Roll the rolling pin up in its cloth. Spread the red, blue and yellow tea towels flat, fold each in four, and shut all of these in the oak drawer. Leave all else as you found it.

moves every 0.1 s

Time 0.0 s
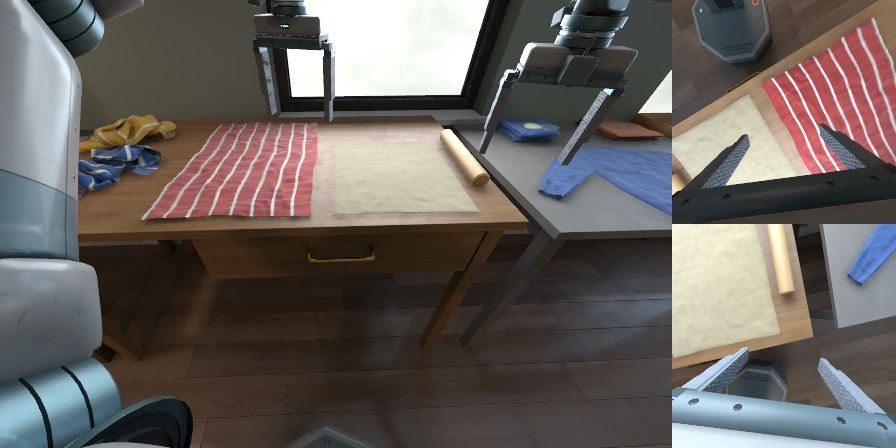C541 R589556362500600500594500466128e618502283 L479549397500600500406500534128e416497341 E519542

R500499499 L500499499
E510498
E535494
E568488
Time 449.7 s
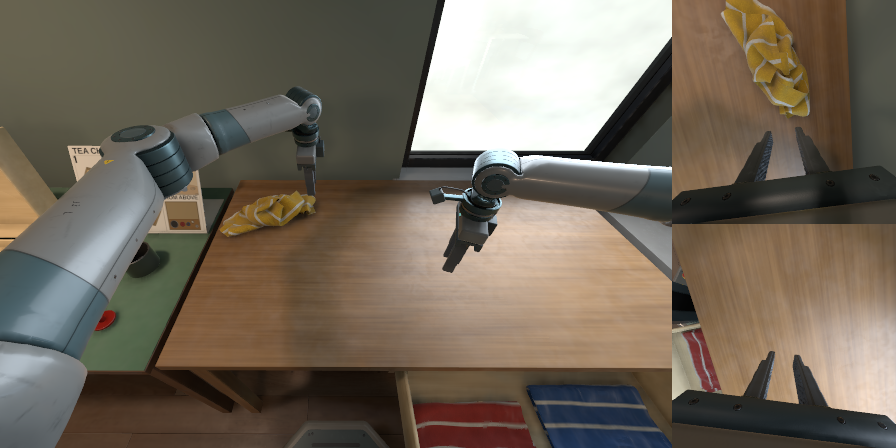C545 R570630344500600500535500594034e641552299 L480622413500599514501486599042e422554341 E500545

hold
hold
B503500500
B513502500
B524503499
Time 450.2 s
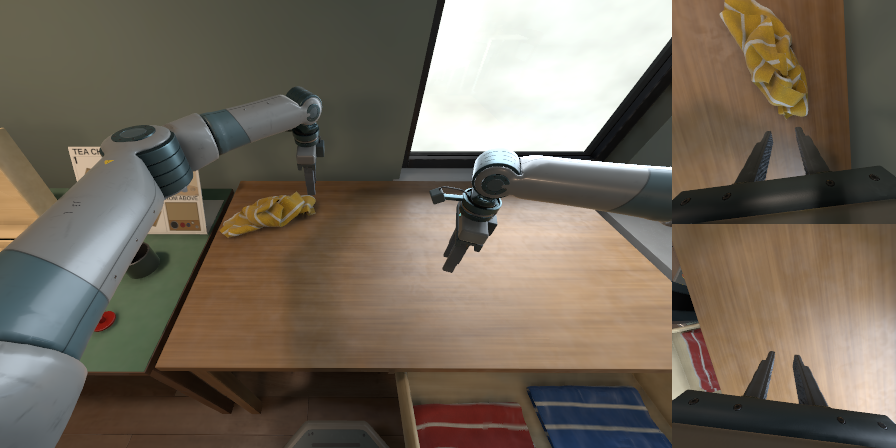C544 R570630345500600500535500594034e641552301 L480621414500599514501486599042e422554342 E500545

B530504499
B527504499
B517502499
hold
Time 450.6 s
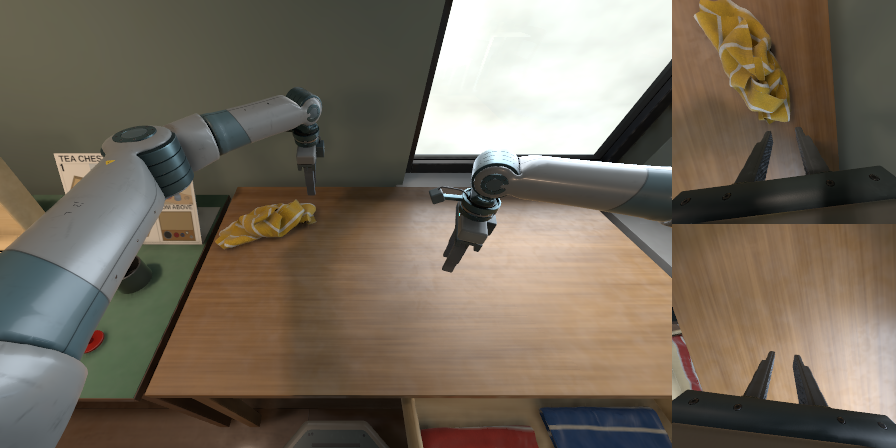C545 R570631344500600499535501594034e641551297 L480623412500599513501487599042e422554338 E500545

hold
hold
hold
hold
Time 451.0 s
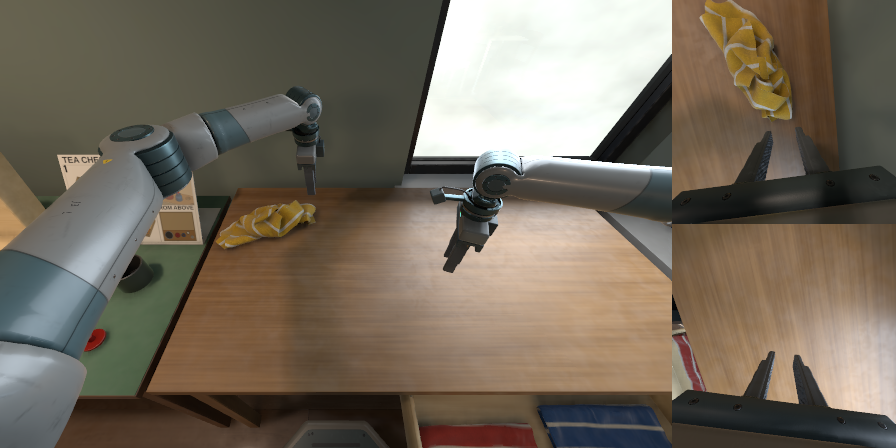C545 R570630345500600500535500594034e641552301 L480621414500599514502486599042e422554342 E500545

hold
hold
hold
hold
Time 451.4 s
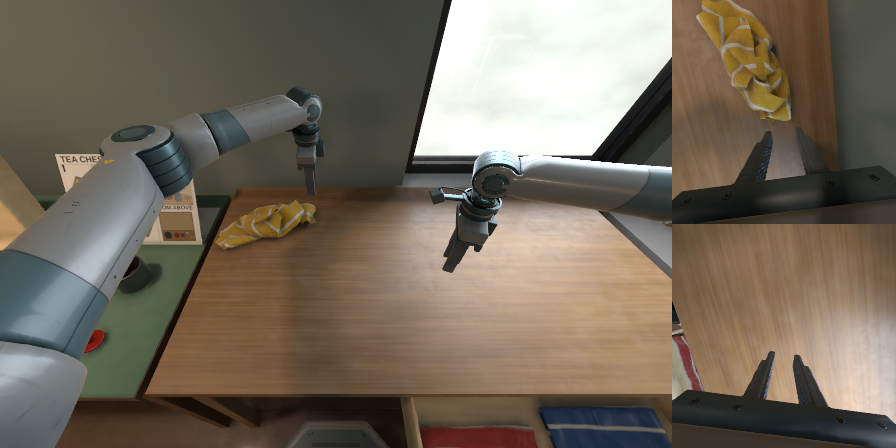C545 R570630344500600500535500594034e641552299 L480622413500599514501486599042e422554341 E500545

hold
hold
L501502497499502500480
L503505494498505500500
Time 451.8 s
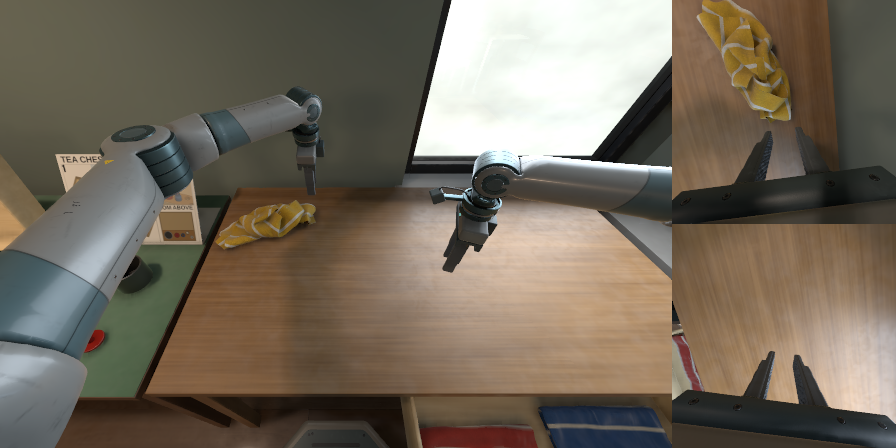C545 R570630345500600500535500594034e641552299 L480622413500599514502486599031e422554341 E500545

L505511490497508501500
L507516488496511501500
L508522487495514501500
L508525488494515501500
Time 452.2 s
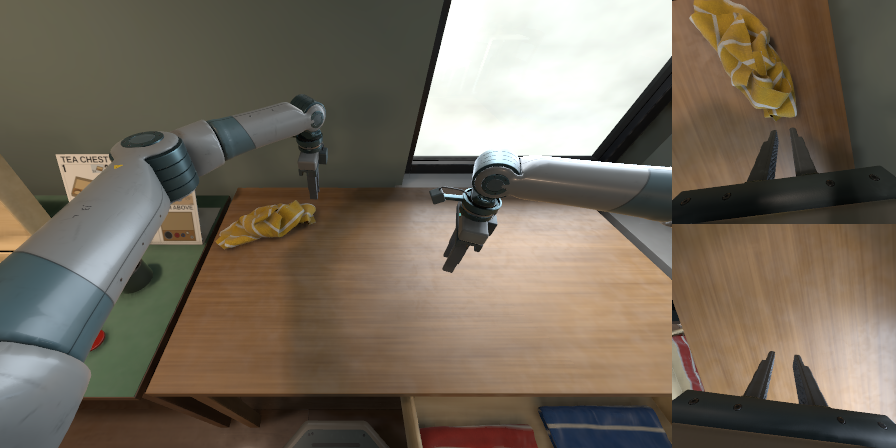C545 R570630345500600500535500594034e641552300 L483627410501600509514491599022e424557341 E500545

L506529489494516501500
L504531491494516501500
L502534493495514501500
L500536496497512501500
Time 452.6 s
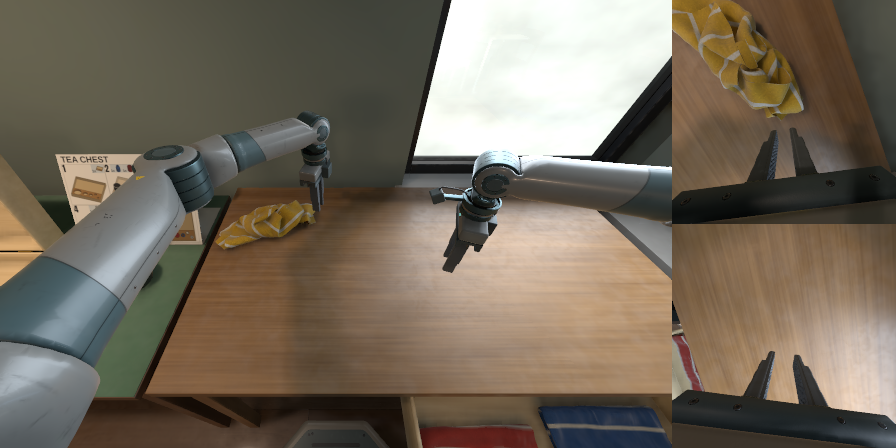C545 R570630345500600500535500594034e641552300 L484638407500600501532499595022e429563341 E500545

L499536498499509500500
L498534499500506500500
L497528499500504500500e510514498
L498521499
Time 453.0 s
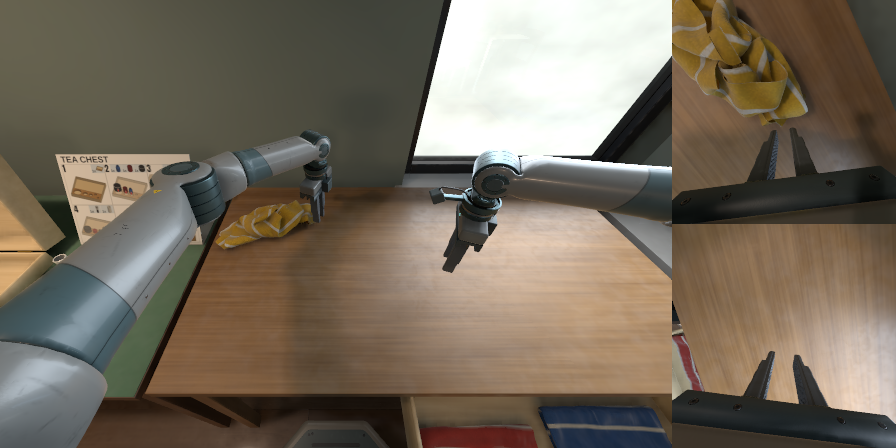C545 R570630344500600500535500594034e641552299 L484651407500600500540500591022e432570340 E500545

L499511499
hold
hold
hold
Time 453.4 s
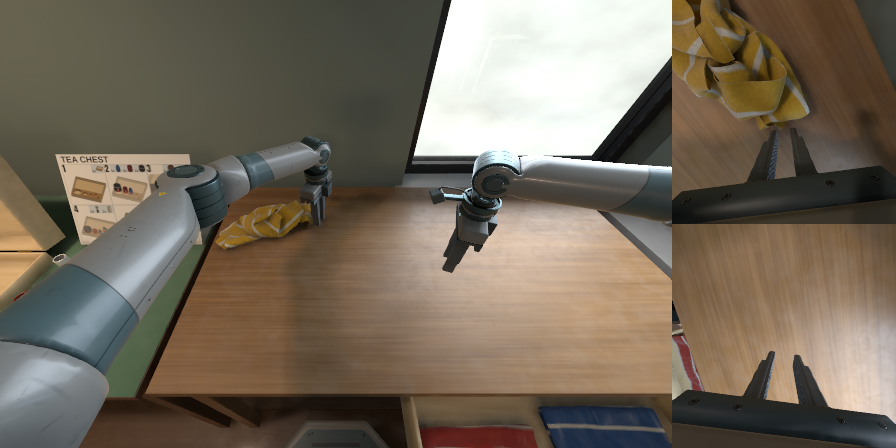C545 R569630344500600500535500594034e641552300 L484654407500600500541500591022e433571340 E500545

L496499499
L494499500
L491499502
L489499503
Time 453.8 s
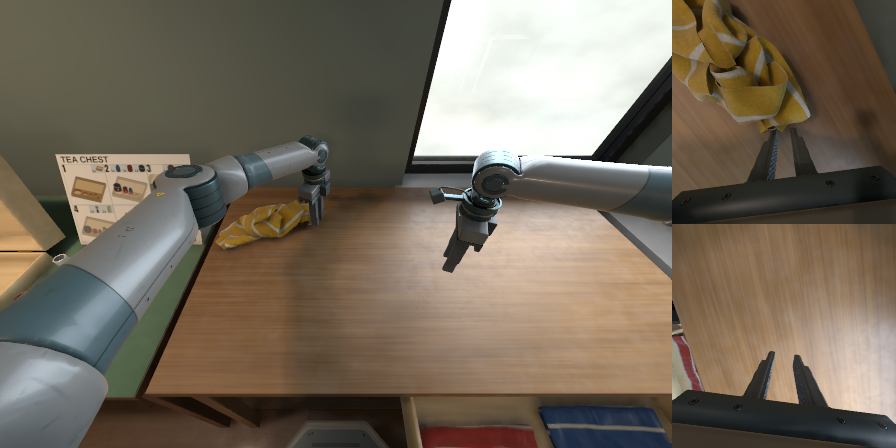C545 R570630344500600500535500594034e641552300 L482654408500600500541500591022e432571340 E500545

L487500503
L486501503
L488504502
L492507501
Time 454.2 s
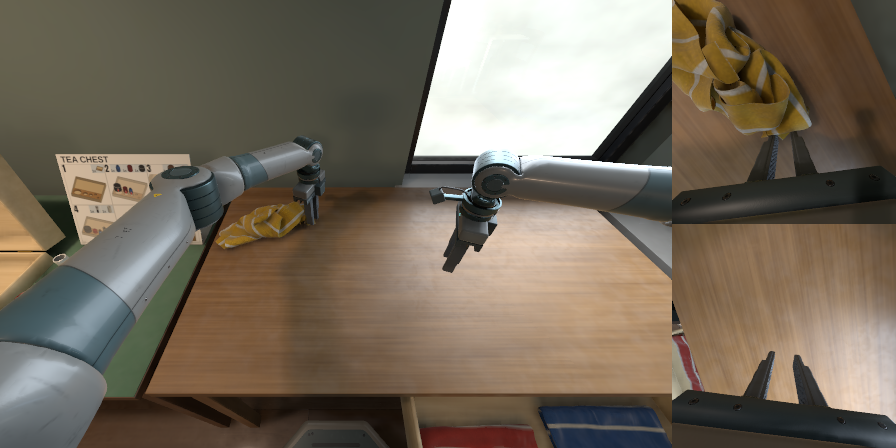C545 R570630345500600500535500594034e641552300 L478655409500600500541500591022e431572340 E500545

L496507500
L499506499
hold
hold
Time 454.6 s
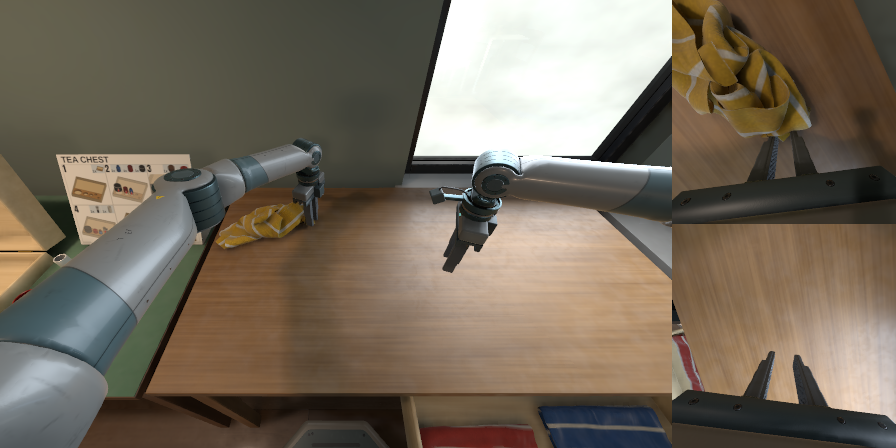C545 R570630345500600500535500594034e641552300 L478656410500600500541500591022e431573340 E500545

L499503499
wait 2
L499503498500501500490
L499503498500501500490
L499503498500500500490
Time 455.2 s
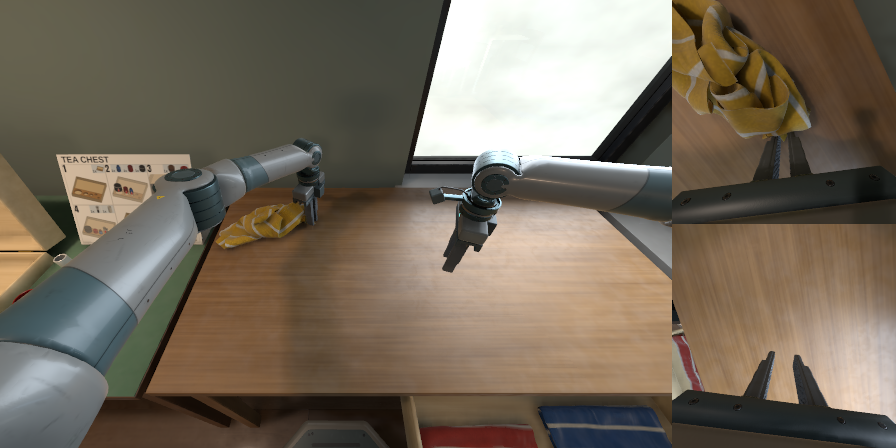C545 R570630345500600500535500594034e641552300 L478656410499600500542500591013e432573340 E500545

L499503498500500499494
L499503498500500499494
hold
hold
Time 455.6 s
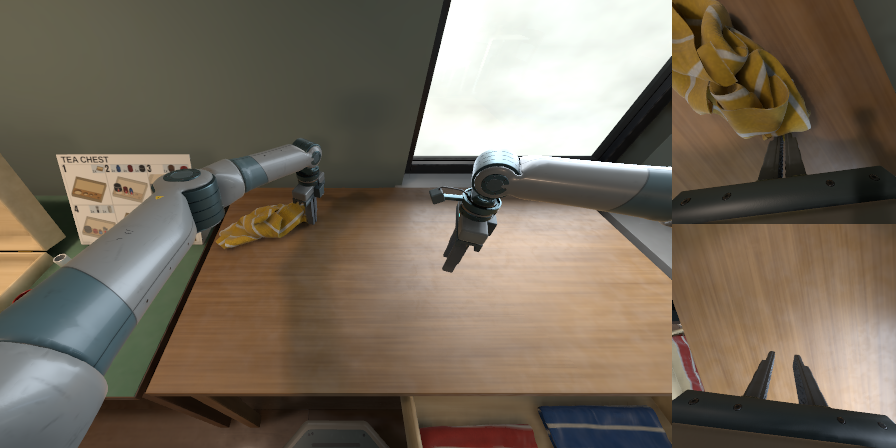C545 R570630345500600500535500594034e641552300 L478656410500600500542500591005e431573340 E500545

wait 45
L503503497
L508503494
L516503491500500500495
L522502488
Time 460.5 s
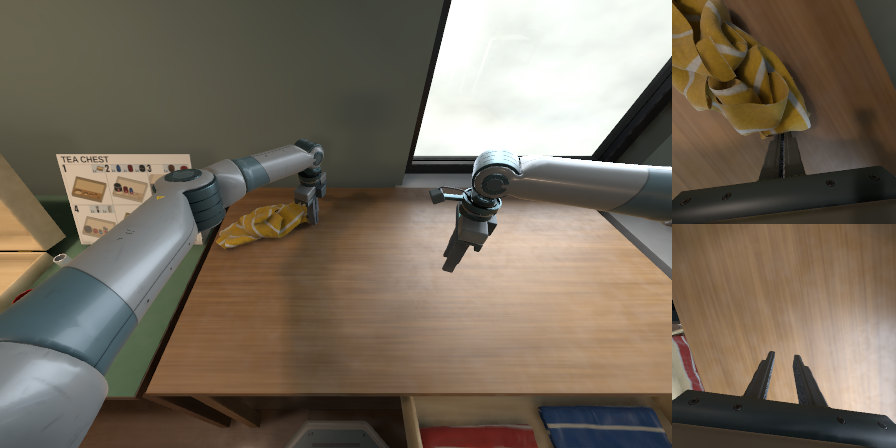C545 R570630345500600500535500594034e641552300 L480656409500600501542500591000e432573340 E500545

L526502486
L528502485
L529502485
L527502486e518501500
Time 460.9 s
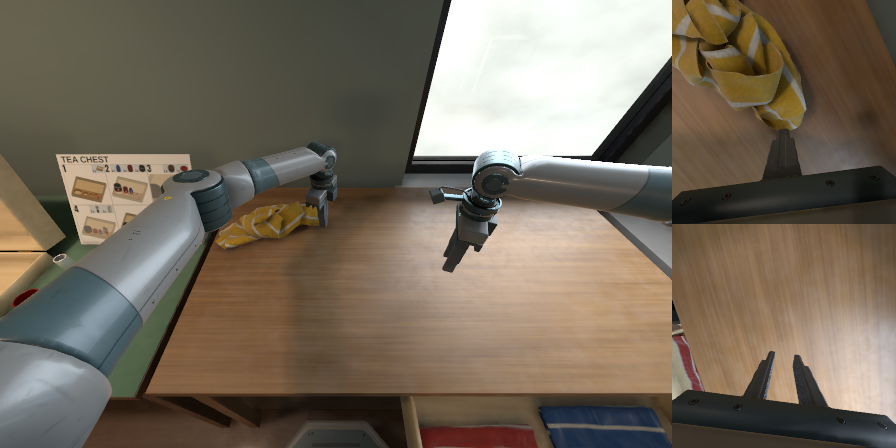C545 R570630345500600500535500594034e641552300 L489656405500600501542500591000e435573340 E500545

L522502488
R499499499 L518501490
L510501493
L505501495
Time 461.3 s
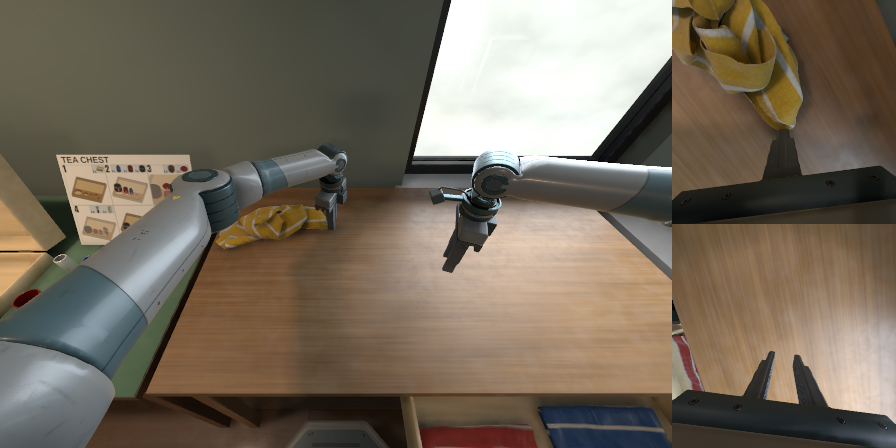C545 R569630345500600500535500594034e641552300 L496656402500600501542500591000e438573340 E500545

hold
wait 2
L500499498
L500496498
L500494498
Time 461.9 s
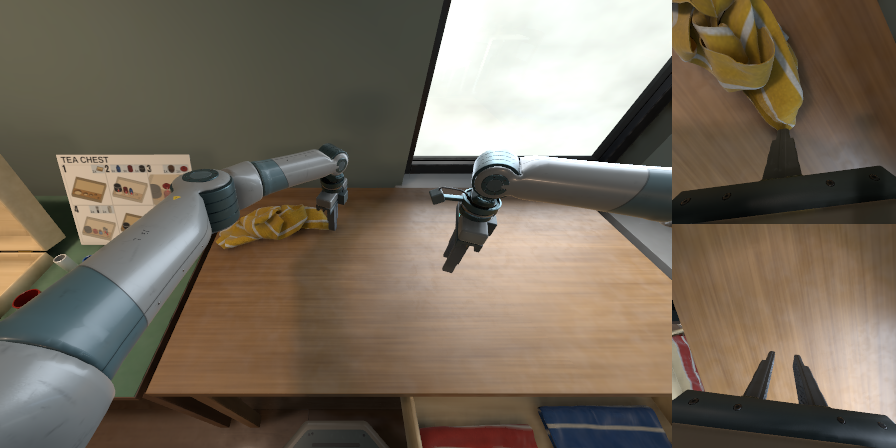C545 R570630345500600500535500594034e641552300 L496656401500600500542500591000e439573340 E500545

L499492498
hold
hold
L499498499
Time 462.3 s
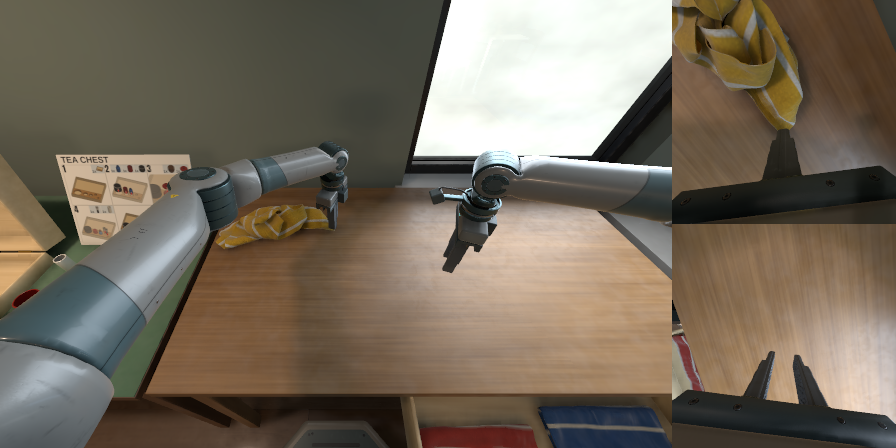C545 R569630344500600500535500594034e641552300 L496655401500600500542500591000e438572340 E500545

hold
hold
hold
L500495498500500500539
L501492498
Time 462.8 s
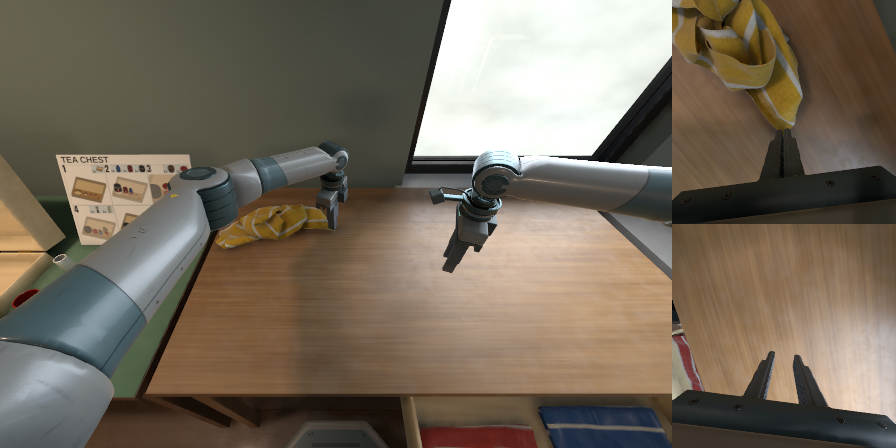C545 R569630344500600500535500594034e641552300 L496654401500600500542500591019e438572340 E500545

L502486498
L502483497
L502483497
L501486497
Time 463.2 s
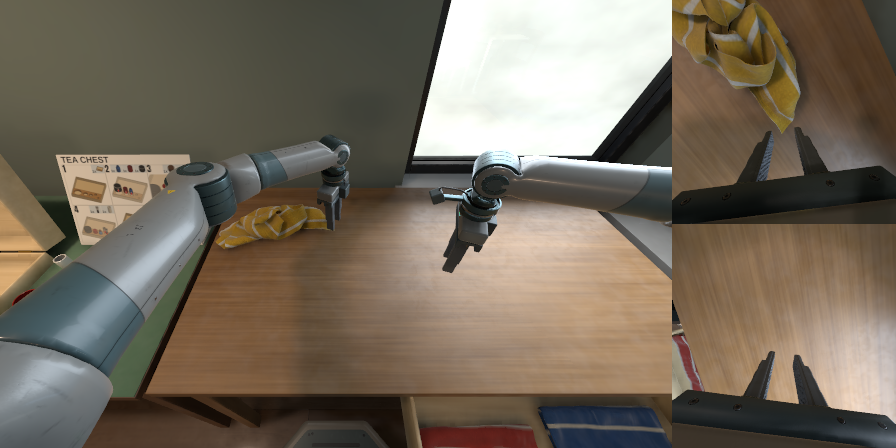C545 R569630344500600500535500594034e641552300 L497649401500600500542500591039e437570340 E500545

hold
hold
hold
hold
L497498500500501500492
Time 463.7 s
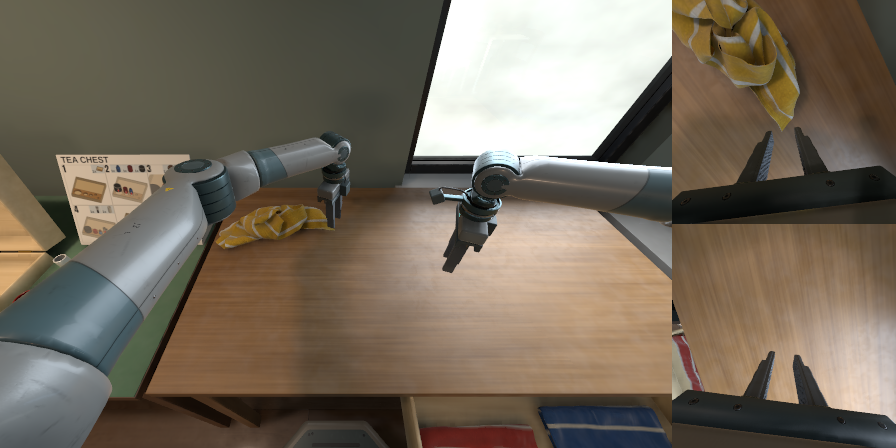C545 R569630344500600500535500594034e641552300 L498648400500600500542500591039e437569340 E500545

L494499501500503500500
L489500503500505500500
L486502503500507500500
L486504504500509500500
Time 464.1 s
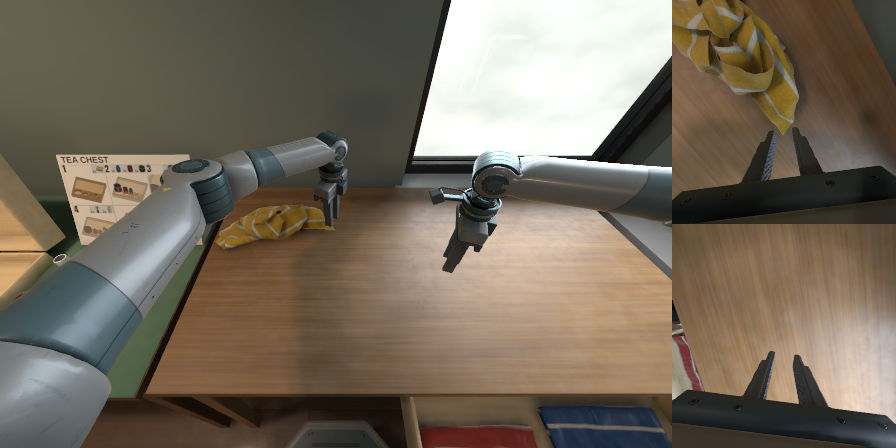C545 R569630344500600500535500594034e641552300 L495648402500600500546500589031e436569340 E500545

L488507503500509500500
L492511502500507500500
L496515500
L498516499
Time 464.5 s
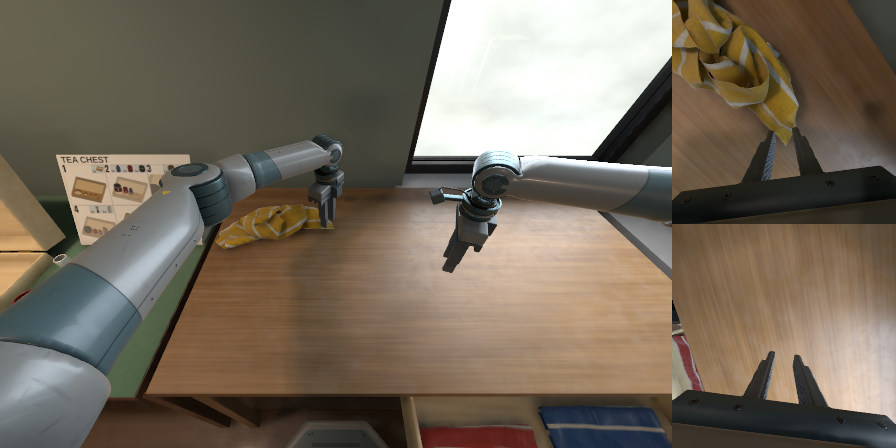C545 R570630344500600500535500594034e641552300 L492652403500600500554500584031e435571340 E500545

L499516498
L499513499
L499510499
hold
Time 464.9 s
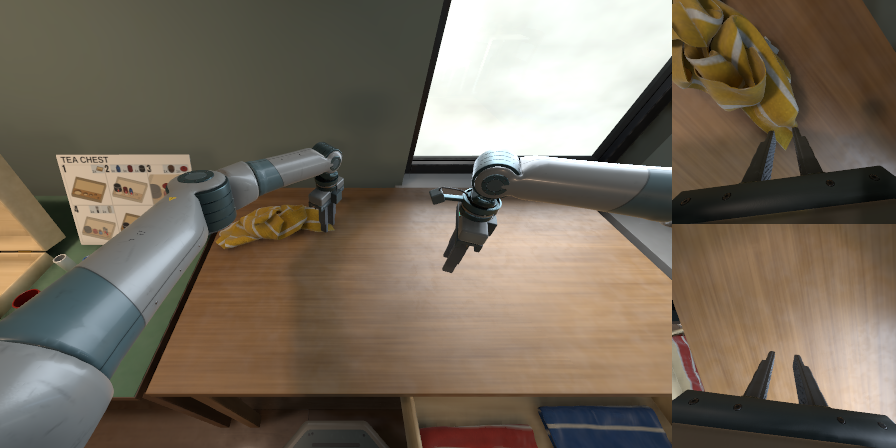C545 R570630344500600500535500594034e641552300 L492656403500600500554501584031e437574340 E500545

hold
hold
hold
L499503498500500499490
L499503498500500499490
